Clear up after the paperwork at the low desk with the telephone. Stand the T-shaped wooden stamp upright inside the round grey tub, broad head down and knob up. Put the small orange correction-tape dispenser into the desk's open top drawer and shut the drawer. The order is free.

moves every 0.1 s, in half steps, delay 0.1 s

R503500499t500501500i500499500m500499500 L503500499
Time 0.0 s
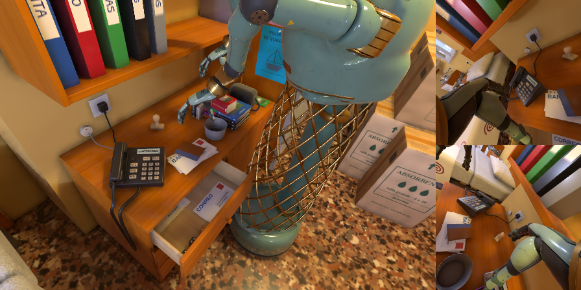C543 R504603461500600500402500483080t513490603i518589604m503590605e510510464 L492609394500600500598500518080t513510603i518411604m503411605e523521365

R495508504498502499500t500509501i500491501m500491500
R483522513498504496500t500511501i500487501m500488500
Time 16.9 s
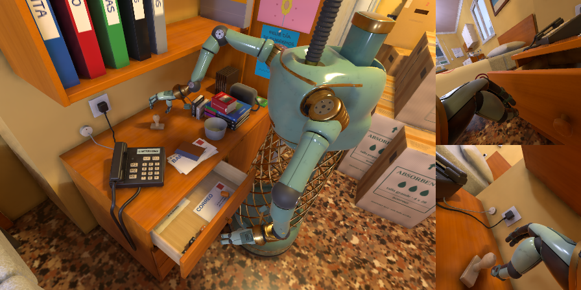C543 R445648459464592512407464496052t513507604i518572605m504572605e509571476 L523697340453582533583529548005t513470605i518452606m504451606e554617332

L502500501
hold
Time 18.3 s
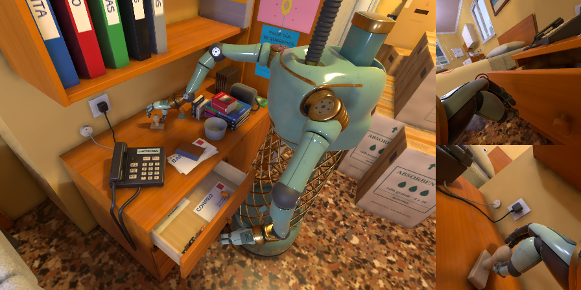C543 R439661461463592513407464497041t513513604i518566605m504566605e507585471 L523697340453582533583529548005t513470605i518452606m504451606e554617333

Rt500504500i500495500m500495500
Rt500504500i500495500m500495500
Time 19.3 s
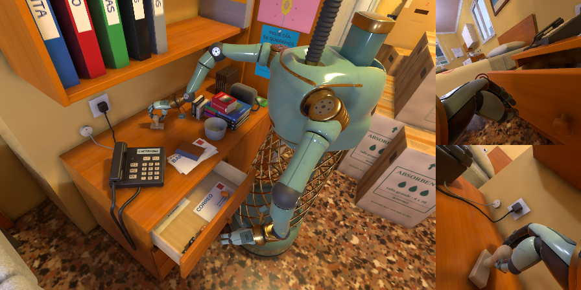C543 R440660461464592514407464497025t513519605i518557606m504557605e507584472 L523697340453582533583529548005t513470605i518452606m504451606e554617333

R556456495499520502500t501516496i499489497m500493498
R580466493500530500500t501514497m500494499
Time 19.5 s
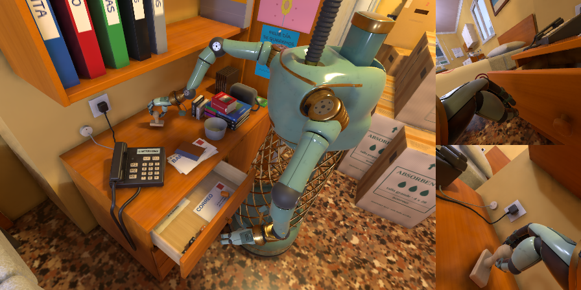C543 R441655460463592514407463500024t513520604i518557605m503557605e507579473 L523697340453582533583529548005t513470605i518452606m504451606e554617333

R594478494501536498500t501517496
R598482494501538498500t501519495i499488497m501493498e500480484
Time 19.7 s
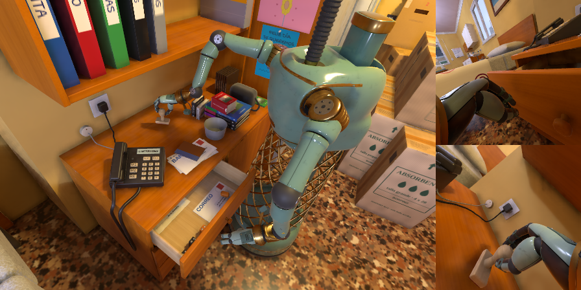C543 R450651460465592518408463510024t513520604i518556605m503556605e507573472 L523697340453582533583529548005t513470605i518452606m504451606e554617333

R599482493501538498500t501520494i499488496e499488486
R599476493500538500500
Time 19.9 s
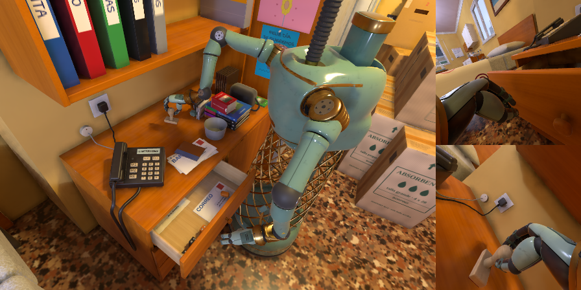C543 R461649459468592523410463523024t513520605i518556605m503556605e508570471 L523697340453582533583529548005t513470605i518452606m504451606e554617333

R601468494500538500500i500487496
R602468495499538497500
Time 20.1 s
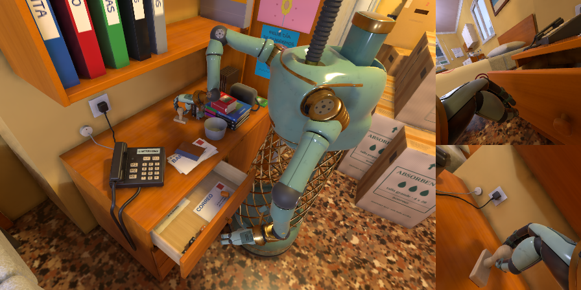C543 R471646458471592527414463535024t512520604i517556605m504556605e508569469 L523697340453582533583529548005t513470605i518452606m504451606e554617333

R603476493499538497500e498496460
R603486493501538498500e499494435
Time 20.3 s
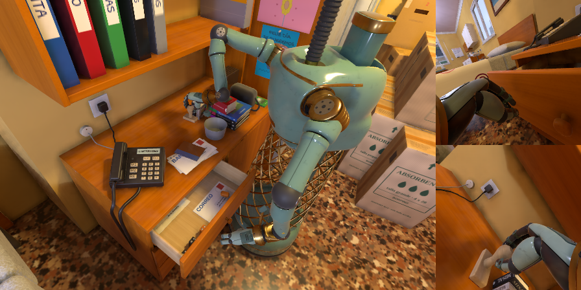C543 R483642457475592530420463547024t512520604i518556605m504556605e508568467 L523697340453582533583529548005t513470605i518452606m504451606e554617333

R601496494503536499500e502498420
R585502496503530499500e506502430
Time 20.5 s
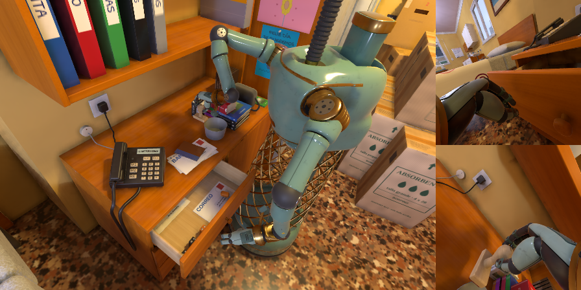C543 R494640457480592533427464558024t512520604i519556605m504556605e507567460 L523697340453582533583529548005t513470605i518452606m504451606e554617333

R564504498501522498500e509500445
R539504500498516499500e508500466
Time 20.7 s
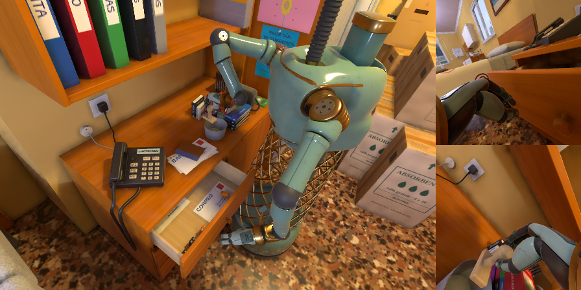C543 R504640456483592536434463565024t512520604i519556605m504556605e508567452 L523697340453582533583529548005t513470605i518452606m504451606e554617333

R518504501e504500486
Rt502517496i498490497m500494498
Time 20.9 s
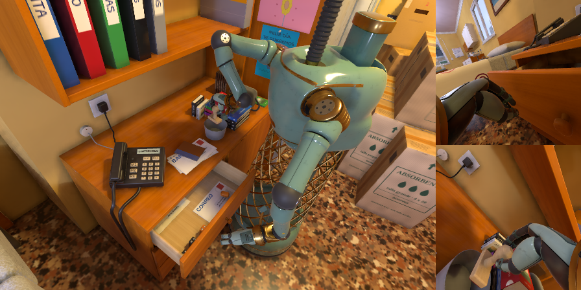C543 R508640456485592537438463569024t512520604i519556605m504556605e509567448 L523697340453582533583529548005t513470605i518452606m504451606e554617333

Rt502514497i499491498
R502500501501500498500
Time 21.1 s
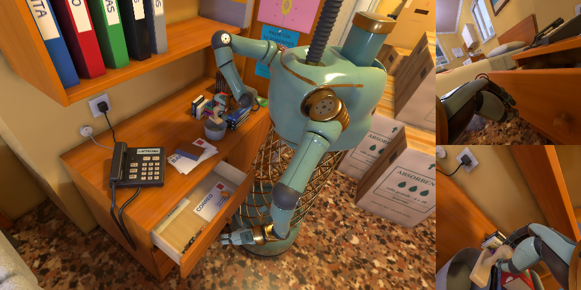C543 R509641456486592536438463570024t512520604i518556605m504556605e509567448 L523697340453582533583529548005t513470605i518452606m504451606e554617333

Rm500495498
hold
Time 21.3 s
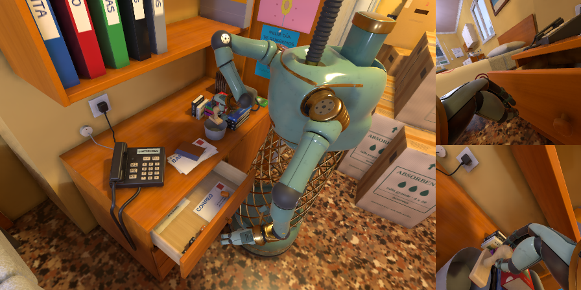C543 R509641456487592537438463570024t513519605i518556605m503556605e509567448 L523697340453582533583529548005t513470605i518452606m504451606e554617333

R502510504
R502528504
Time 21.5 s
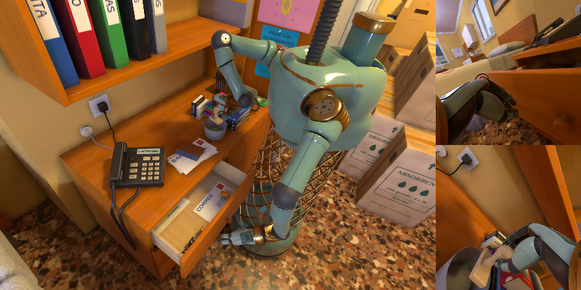C543 R509641456487592537438463569024t513519605i518556606m503556605e509567448 L523697340453582533583529548005t513470605i518452606m504451606e554617333

R502546504
R503560502t501516496i499491497
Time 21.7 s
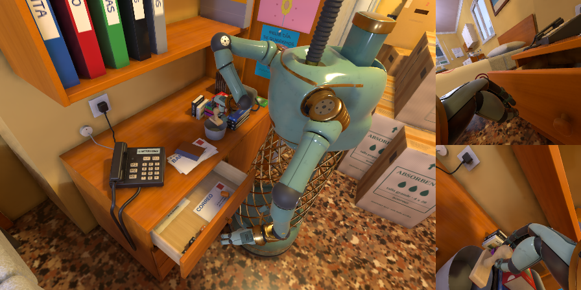C543 R509644456487592537438463569024t513519605i518556606m503556605e509569447 L523697340453582533583529548005t513470605i518452606m504451606e554617333

R503560502t501518495i499490497m501494498
R502548504t502520494i499488496
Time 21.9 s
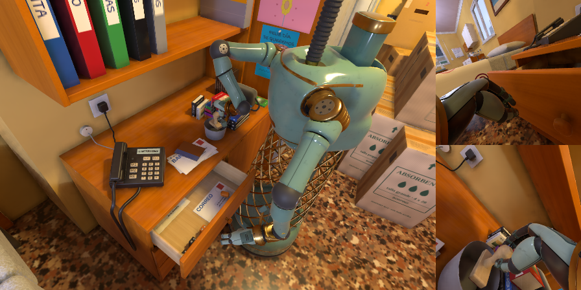C543 R509650456487592537438463569024t513519605i518556605m503556605e508575445 L523697340453582533583529548005t513470605i518452606m504451606e554617333

R501536503t502521494
R502526501
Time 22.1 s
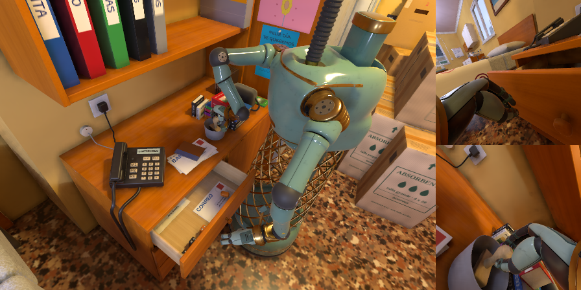C543 R509656456487592537438463569024t513519605i518556605m504556605e508580444 L523697340453582533583529548005t513470605i518452606m504451606e554617333

R502516501t501510498i499494499m500497499
Rt500499500i499500500m499500500
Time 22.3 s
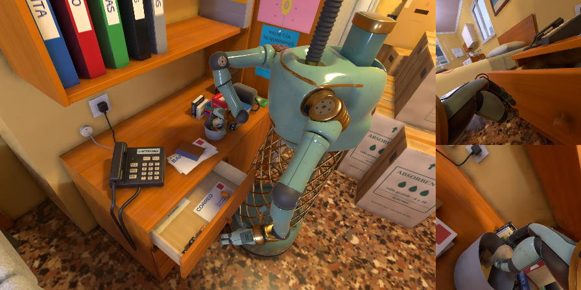C543 R509659456487592537438463569024t513520605i518556605m504556605e508583443 L523697340453582533583529548005t513470605i518452606m504451606e554617333

Rt500498500i500502500m500501500
Rt500497500i500502500m500503500
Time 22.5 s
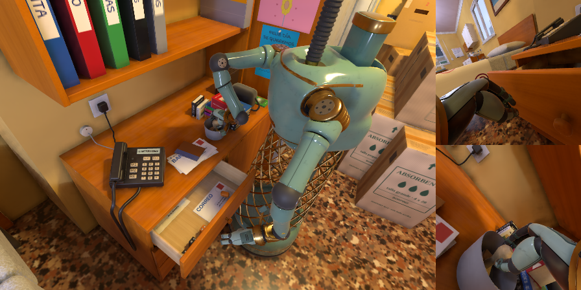C543 R509660456487592537438463569025t513519605i518557606m504557605e508584443 L523697340453582533583529548005t513470605i518452606m504451606e554617333

Rt500497500i500504500m501504500
Rt500493500i500509500m500509500
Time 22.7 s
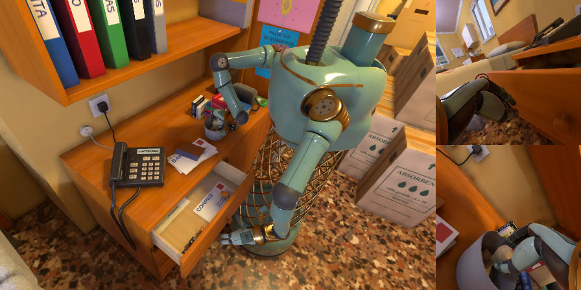C543 R509660456487592537438463569028t513517605i518558606m504558605e508584443 L523697340453582533583529548005t513470605i518452606m504451606e554617333

Rt500492500i500511500m500511500
hold
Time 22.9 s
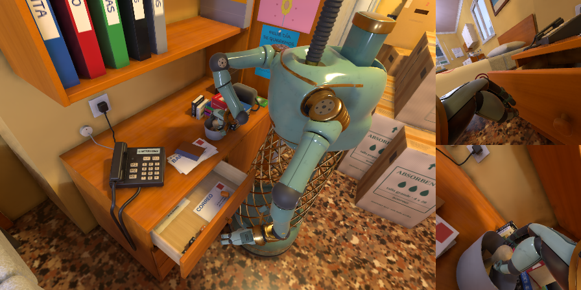C543 R509660456487592537438463569034t513515605i518561606m504561606e508584443 L523697340453582533583529548005t513470605i518452606m504451606e554617333

hold
Rt500499500
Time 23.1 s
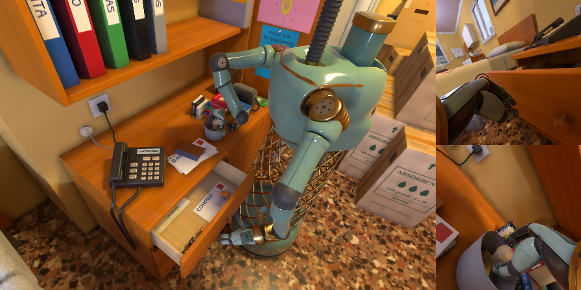C543 R509660456487592537438463569046t513510605i518568606m504568606e508584443 L523697340453582533583529548005t513470605i518452606m504451606e554617333

hold
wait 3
R502482501 L487498511
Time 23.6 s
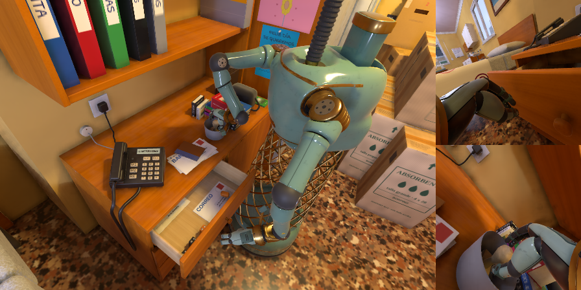C543 R509660456487592537438463569048t513509605i518570606m504570605e508584443 L523697340453582533583529548005t513470605i518452606m504451606e554617333

R502462501t500496500i500505500m500504500 L474498522
R499450497t500494500i500506500m500506500 L470498524
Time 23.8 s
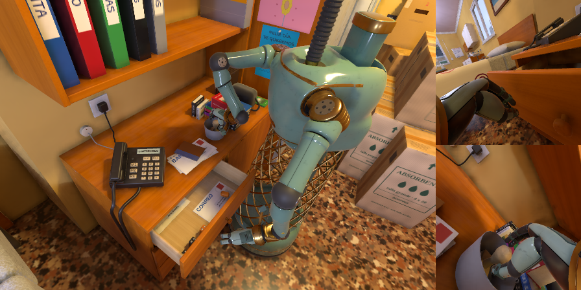C543 R509658456487592537438463569048t513509605i518570606m504570605e508582443 L522697340453582533583529548005t513470605i518452606m504451606e554617333

R497446489 L474500522
R493442475 L474500522
